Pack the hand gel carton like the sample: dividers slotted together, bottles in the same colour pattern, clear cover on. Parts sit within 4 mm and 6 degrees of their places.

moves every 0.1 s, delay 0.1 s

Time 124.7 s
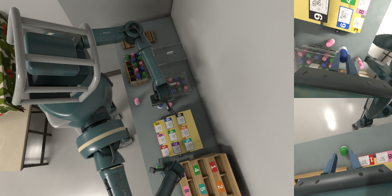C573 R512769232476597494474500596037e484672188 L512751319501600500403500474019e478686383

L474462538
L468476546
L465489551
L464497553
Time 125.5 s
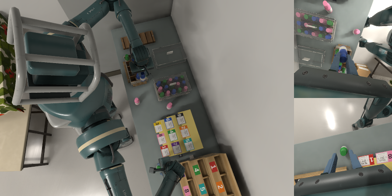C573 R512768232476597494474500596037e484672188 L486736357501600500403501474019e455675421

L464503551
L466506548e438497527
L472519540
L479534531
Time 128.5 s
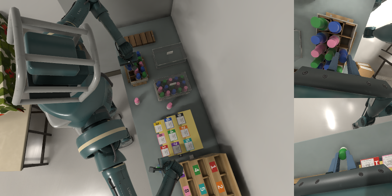C573 R512776232477597494474500596020e489674190 L466776384500600500404500473025e421692436

R498459506 L496464513
R495451516 L494461528
R491451528 L491466541
R488460542 L490477552
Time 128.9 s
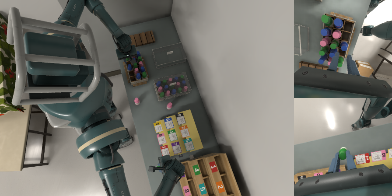C573 R510758236477597494474500596020e481671187 L464761392500600500404500473025e408682440

R485473553 L488488557
R483487559 L488496559
R482495560 L488500559
R481499561 L490503554
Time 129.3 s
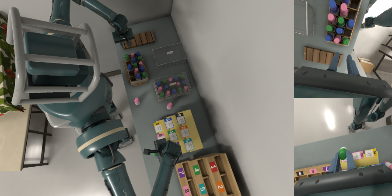C573 R505748255477597493474500596020e491674191 L460757412500600499404500473025e394679439

R482500561e556519546 L491505545
R482500561e554518555 L494506531
R483500560e548517562 L496506518
R482500561e541518568 L498504508
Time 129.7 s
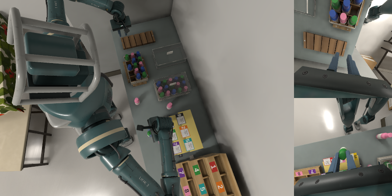C573 R497748283477597493473500596020e520685216 L456758432500600500404500473025e386678438

R483500561e533516572
R482500561e525514572
R482500560e516512572
R482500561e509510572
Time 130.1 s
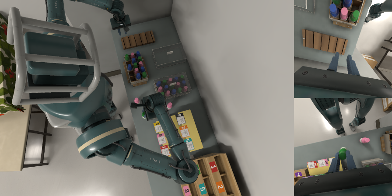C573 R489748309477597493474500596020e531691246 L456759433500600500404500473025e386678438

R483500562e502509570
R483500563e496506569
R483500562
R483500561
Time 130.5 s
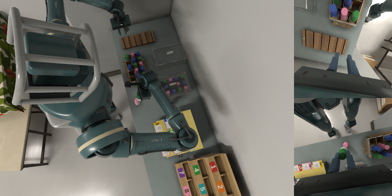C573 R483748331477597493474500596020e531693269 L456759433500600500404500473025e386678438

R483501561
R483504561
R484509560
R485519554
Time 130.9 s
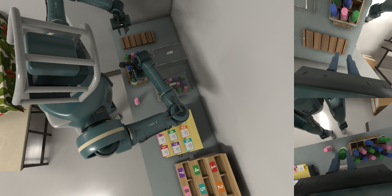C573 R475749356477597493474500596020e524695293 L456759433500600500404500473025e386678438

R488528544e471508536
R494531528
R499528513
R501520503
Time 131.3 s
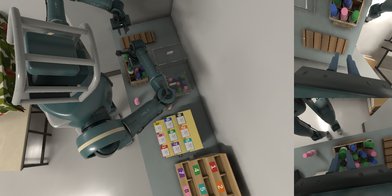C573 R470758375476597493474500596020e512698309 L456759434500600500404500473025e386678438

R501510501
R501504500
hold
hold
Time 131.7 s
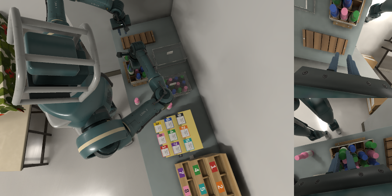C573 R470764376476597494474499597020e510701310 L456759433500600500404500473025e386678438

hold
R500503499
R500507499
R500513499
